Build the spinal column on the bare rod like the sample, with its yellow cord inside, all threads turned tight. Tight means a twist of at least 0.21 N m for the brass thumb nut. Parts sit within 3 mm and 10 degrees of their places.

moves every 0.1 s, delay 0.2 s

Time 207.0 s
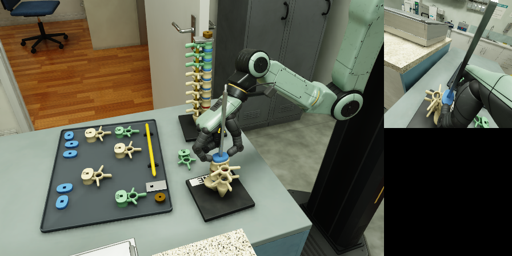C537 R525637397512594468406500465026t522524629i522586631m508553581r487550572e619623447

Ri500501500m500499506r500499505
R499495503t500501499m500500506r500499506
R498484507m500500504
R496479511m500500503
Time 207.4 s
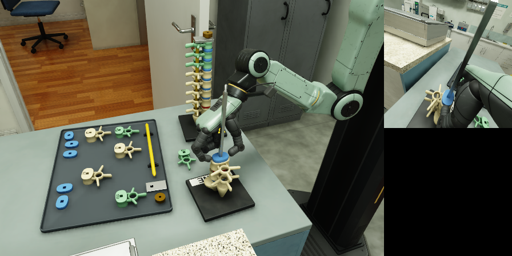C537 R525637397512594468406500465030t522522629i522590630m508553585r487549575e619623447

R494483515r500500501
R495490512r500500501
R498496506
hold
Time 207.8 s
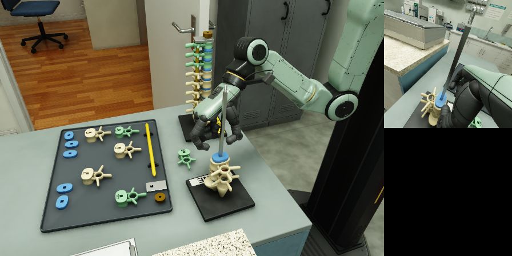C537 R523630402512594468406500465029t522523629i522590630m508552589r487548579e615623447

hold
hold
Rt501498504i499504506
Rt501489515i497514516
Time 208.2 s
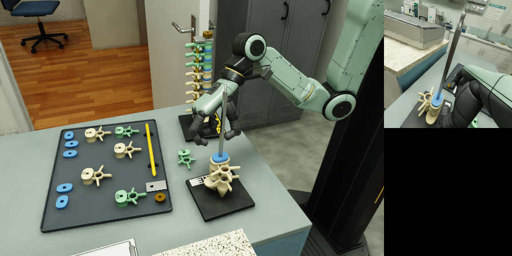C537 R522629403512594468406500465029t522523629i522590630m508552590r487548580e614623447

Rt502476519i498527518
Rt500469514i499529511
Rt500476505
Rt497488500i501507499
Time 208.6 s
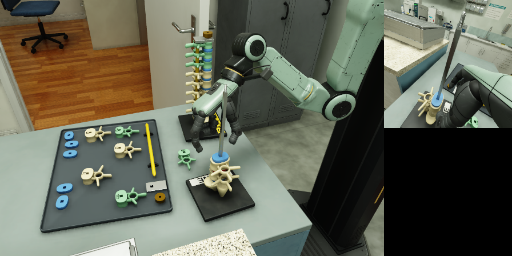C537 R522629403512594468406500465057t523506646i519612648m508552590r487548580e614623447

Rt497496500
Rt497498499
Rt499499500i500504499
R499500501500501500500t500503501i500499500
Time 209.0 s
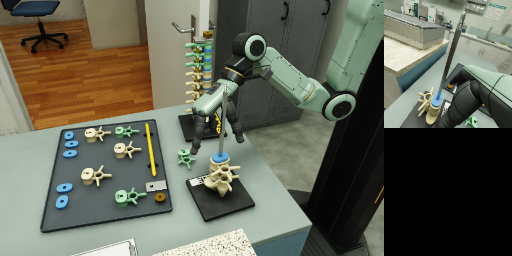C537 R522629403512594468406500465080t520487648i520620650m508552590r487548580e614623447

R492501505500504500500t500507501i499496500
R484503511499508500500t500509501i500492500
R475505518499513500500t500510500i500493499
R467506524500517500500t500510500
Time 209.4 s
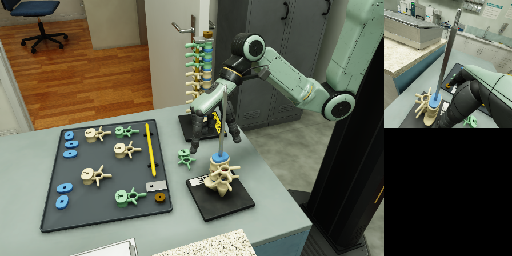C537 R519629405510594467404500471070t520494649i520614652m508552590r487548580e613623447

R462506527500518500500t500511500i500495499
R459507528500518500500t500511500i500493500
R458508527501519500500t500511500i500490500
R457508525501519501500t500511500i500489500
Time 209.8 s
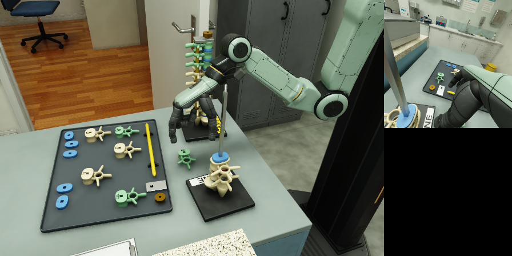C537 R502632417502593464400501497053t520507649i520607650m508552590r487548580e606622447

R457508522500519501500t500501500i500498500
R457509520499519501500t500505500i500494500m500500498r500500498
R457509518499519501500t500499500i500498500m499500500r500500501
R458510517499519501500t500504500i500496500m500500501r500500501
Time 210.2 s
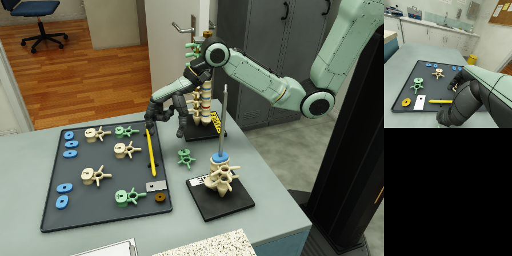C537 R485636426493593464402501522042t520514649i520599650m508552590r487548580e598621447

R459511516498519502500t500503500i500497500m500500501r500500501
R460511515498519503500t499501500i499499500
R460510515498519503500t500501500i500498500
R460511516498518503500i500501500
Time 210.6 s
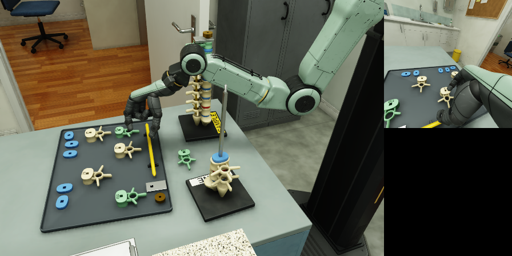C537 R466640434482592465413501549036t520518649i520594650m508552590r487548580e587618446

R461511518497518504500
R462511520497519504500
R463511523498519504500
R464510526499518504500
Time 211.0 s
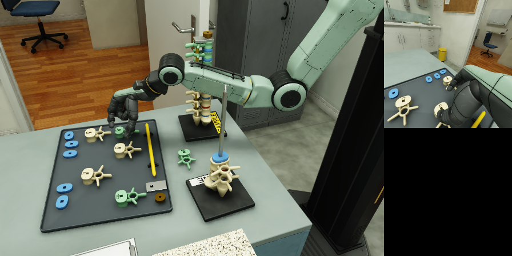C537 R447645442469589467429501571036t520518649i520594650m508552590r487548580e576614445

R467509531499517503500
R471508533499515503500
R479505528500511502500
R488503520500507502500
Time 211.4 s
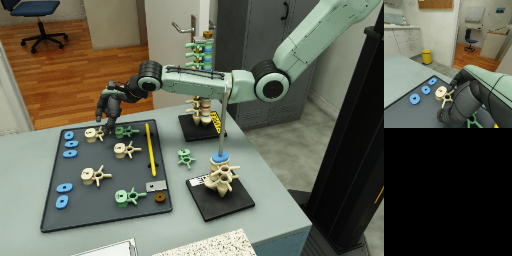C537 R431649455457587474450501587036t520518649i520595650m508552590r487548580e562606446

R495501511500504501500
hold
hold
hold
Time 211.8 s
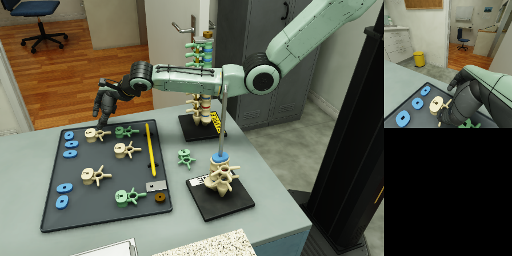C537 R427651462454586478458501591036t520518649i520595650m508552590r487548580e555601448

R492504496500498500500
R484508493500496500500
R482513493501496501500
R485519494501497501500
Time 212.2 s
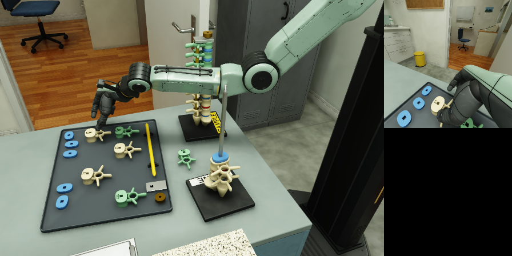C537 R424652461454586477456501590036t520518649i520595650m508552590r487548580e554600448

R492521496500498500500
R499519498
R501515500
R501510500
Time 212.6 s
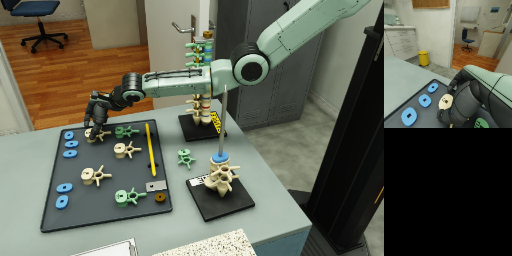C537 R419661459455586476453500588036t520518649i520595650m508552590r487548580e546593447

R500504500
hold
hold
R500500500
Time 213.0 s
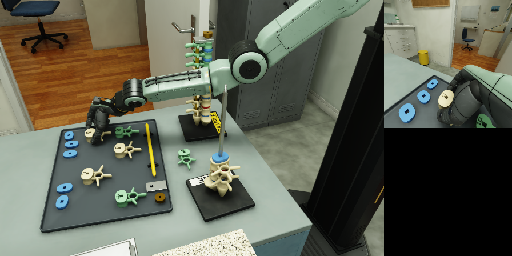C537 R419664459455586476453500588036t520518649i520595650m508552590r487548580e545592447

hold
Rt500502500i500498500
Rt500505500i500495500
hold
Rt500505500i500495500
Rt500504500i500495500
Rt500499500i500495500
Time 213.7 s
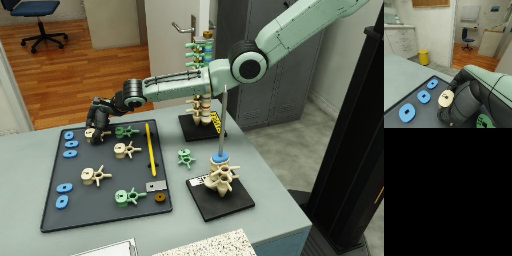C537 R419664459455586476453500588030t520522649i520591650m508552590r487548580e545592447

Rt500503499i500496499
Rt500509498i501491498m500500497r500500497
Rt501517497i502487497m500500496r500500496
hold
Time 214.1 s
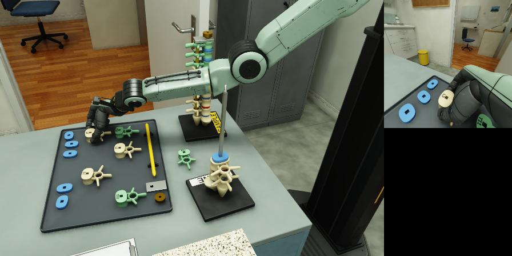C537 R419664459455586476453500588029t520522649i520588650m508552589r487548580e545592447

R500498500t501516497i501486497m500500496r500500496
R500492500m500500496
R500485500m500500496r500500497
R500482500m500500496r500501497
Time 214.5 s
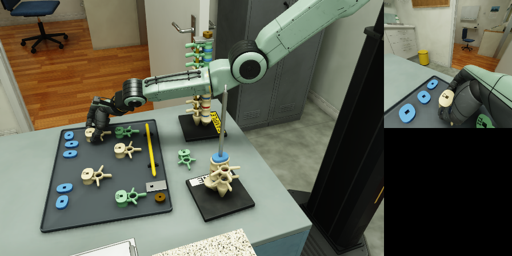C537 R419663459455586476453500588027t520524648i520587650m508552584r487548575e545592447

R501483500
R501490500m500500496r500501497
hold
Rm500501497r500501497
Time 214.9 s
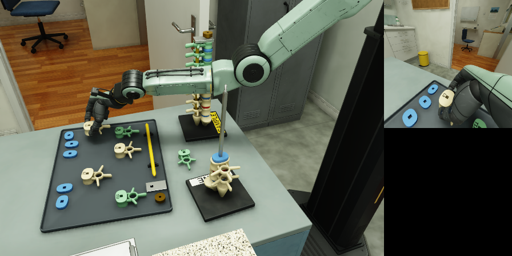C537 R419656459455586476453500588027t520524648i519588650m508552580r487549571e548594447

hold
hold
R500496500m500501499r500502499e500496500
R500491500e500491500
R500486500e500485500
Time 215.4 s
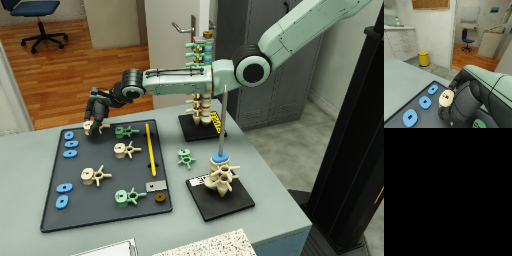C537 R419656459455586476453500588027t520524648i519588650m508553576r487550568e548594448

R500481500e500481500
R500476500e500480500
R500473500e501481500
R500477499e501481500
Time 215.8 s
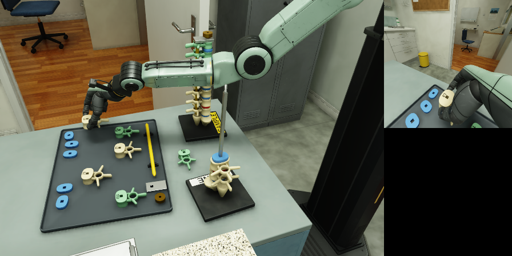C537 R419647459454586476453500588027t520524648i519588650m508554576r487552567e548586448

R500482499e500480500
R500482500e500480500
R500479500e500481500
R500480500e500481500
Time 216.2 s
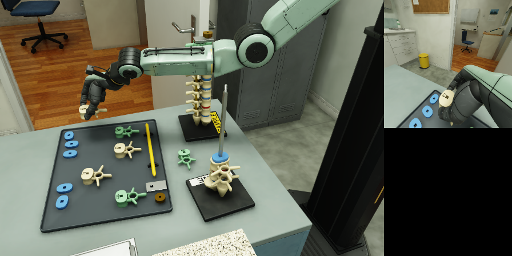C537 R419637459455586476453500588027t520524648i519588650m508554576r487552567e548578447

R501481500e500481500
R500480500e500480500
R500480500e500480500
R500481500e500480500
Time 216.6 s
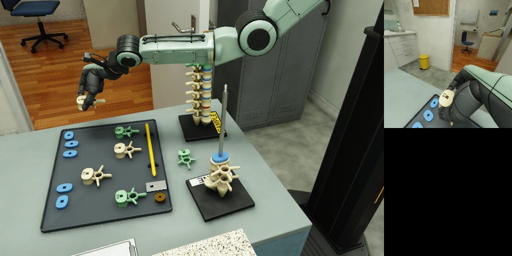C537 R419628459455586476453500588027t520524648i519588650m508554576r487552567e548569447

R500481500e500480500
R500481500e500480500
R500480500e500480500
R500480500e500480500
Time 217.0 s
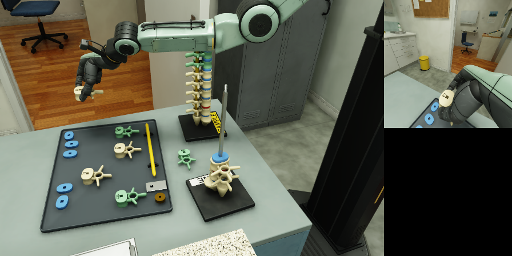C537 R419620459455586476453500588027t520524648i519588650m508554576r487552567e548560447

R500481500e500480500
R501486500e499480500
R500491500e499485500
R500497500
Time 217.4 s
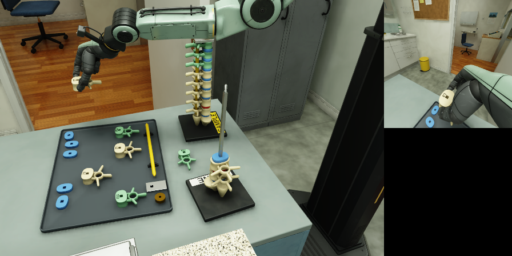C537 R419612459455586476453500588027t520524648i519588650m508554576r487552567e548553447

hold
hold
hold
hold
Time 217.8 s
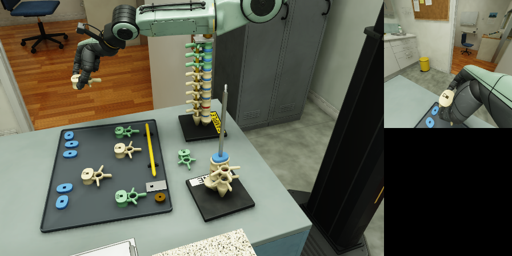C537 R419611459455586476453500588027t520524648i519588650m508554576r487552567e548549447

R511503497500501500500
R522508494500502500500
R532514489500503500500
R539516484500503500500
R543519482500502500500
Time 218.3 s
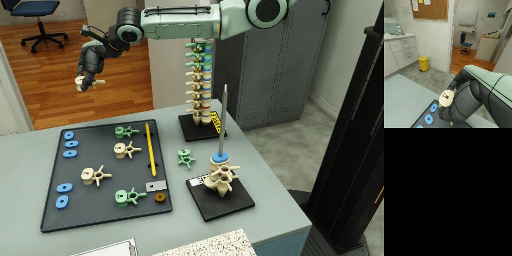C537 R425614457454586477455500589027t520524648i519588650m508554576r487552567e556557446

R543520482500502500500
R543520482
R544520482500501500500
R544520483500501500500
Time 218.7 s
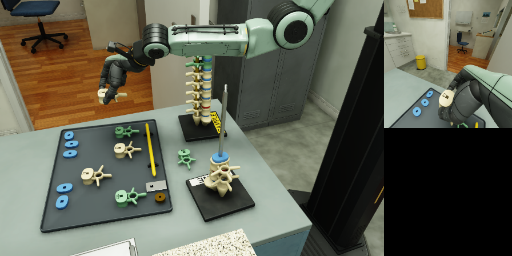C537 R442621451453586479458500591027t520524648i519588650m508554576r487552567e570566443

R545519484500502500500
R545519485499503500500
R545519487499504500500
R546518489500504499500
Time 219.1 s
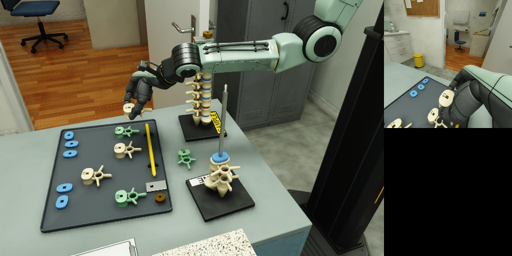C537 R462630443452586480460499592027t520524648i519588650m508554576r487552567e589574442

R547518491500505499500
R547518493500507500500
R547518494500508500500
R547518495500508499500
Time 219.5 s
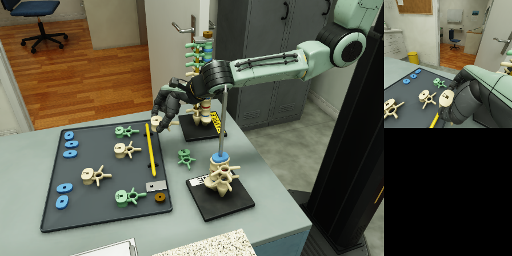C537 R485639438451586484468500595027t520524648i519588650m508554576r487552567e610578444

R547517496500508499500
R548517497500509500500t500515498i503485498
R548517498499509500500
R545516498499508499500
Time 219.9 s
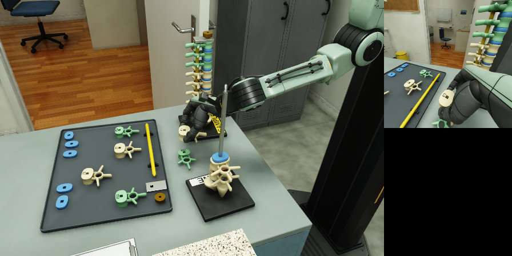C537 R504645436449586490479499598027t520524648i519588650m508554576r487552567e619578447

R541515498500507499500
R531513498500506499500
R521509499500504499500
R510505499
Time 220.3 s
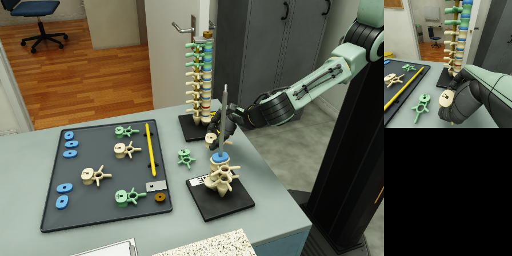C537 R526653436448585497493499600027t519524649i521588650m508554576r487552567e628578454

hold
hold
hold
R500509500t503515497i501485497
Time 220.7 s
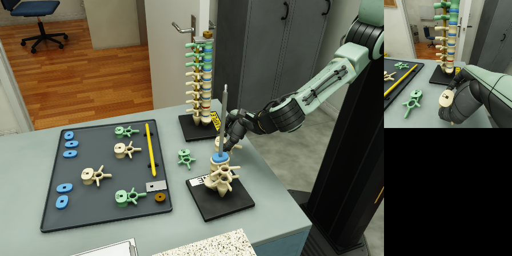C537 R530655435448586498495499600027t519524649i521588650m508554576r487552567e628578455

R500519500499501499500
R500519499
R500515499500500500500
R501511500
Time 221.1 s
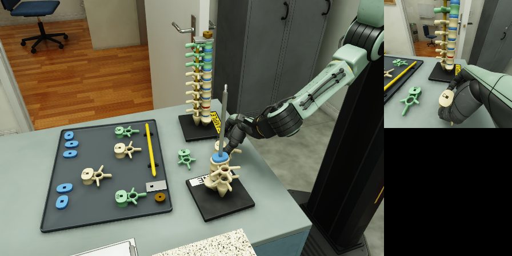C537 R530660435449586498496500600027t520524649i520588650m508554576r487552567e627578453

R501507500
R500503500
hold
hold
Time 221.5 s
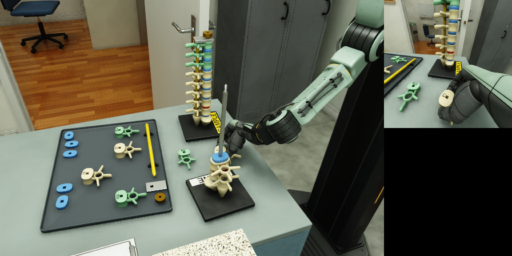C537 R530665435449586498496500600027t520524649i520588650m508554576r487552567e625578452

R500500500t501511498i501489498
Rt500504500i500496500
Rt500499500i500501500
hold
Rt500499500i500501500
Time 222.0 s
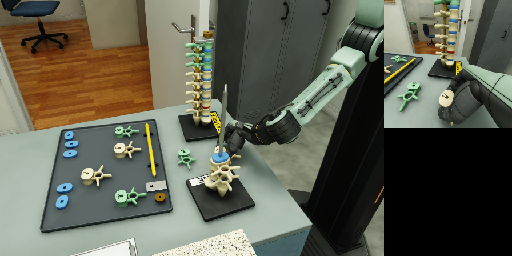C537 R530665435449586498496500600029t520523649i519588650m508554576r487552567e625578452

hold
Rt500497500i500503500
Rt500494500i500506500m500499504r500498503
Rt500495500i500505500m500498508r500497507
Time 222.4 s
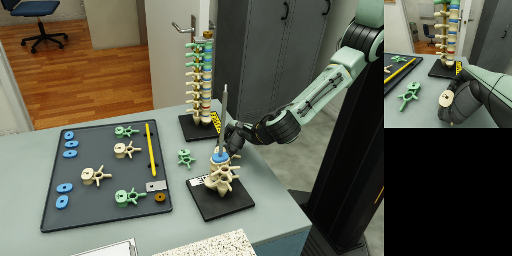C537 R530665435449586498496500600031t520522649i519590650m508554576r487552567e625578452

Rt500497500m500498509r500497508
Rm500499508r500498508
Rm500500506r500499505
R500499500r500500504
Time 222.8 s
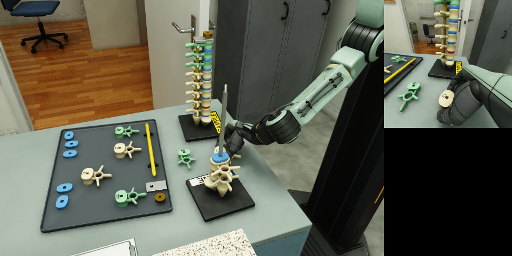C537 R530665435449586498496500600037t520517649i519595650m508552584r487549575e625578452

R500493500m500501502
R500488500
R500487500t500501500m500500501
R500489500
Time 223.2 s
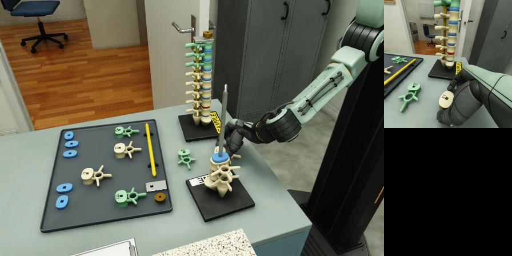C537 R530662435449586498496500600038t520517649i519595650m508553589r487548580e626578453

R500493500
hold
hold
R498499501500496500500t500498500i500502500
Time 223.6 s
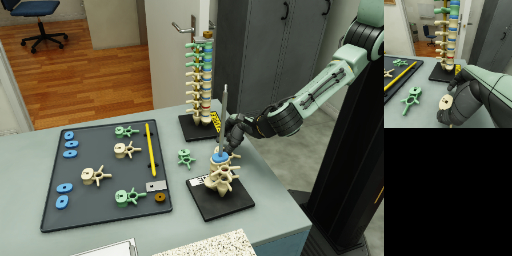C537 R530659435449586498496500600037t520517649i519595650m508552590r487549580e627578454

R495498502500491499500t500495500i500505500
R486494503501487496500
R474490502502485494500
R461487500503485492500
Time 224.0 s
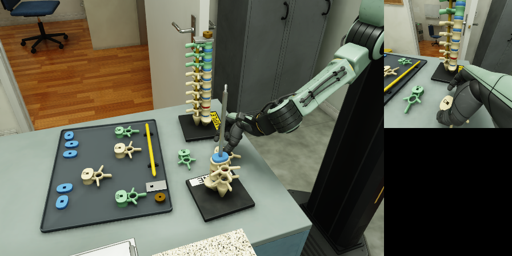C537 R528658435451587493486500599041t520515649i519598650m508552590r487549580e629578455

R455485498503486490500
R461486496503485492500
R472489496503483495500
R484491497502482498500
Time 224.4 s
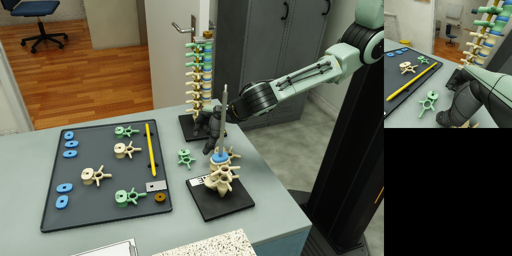C537 R510652435467593486461500592044t520513649i519600650m508552590r487549580e622578448

R492493498501481500500
R497495498501481500500
R500497499500481501500
R502498499500482501500
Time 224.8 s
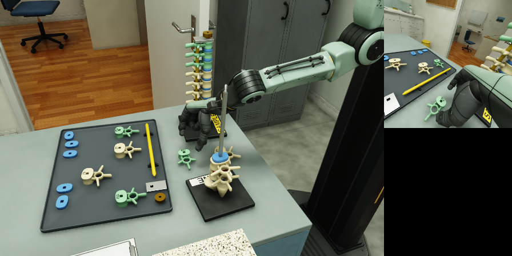C537 R505649434473594481439499579044t520513649i519600650m508552590r487549580e622578448

R504498500500482501500
R506499501499482501500
R508499501499482501500
R509500502500483501500
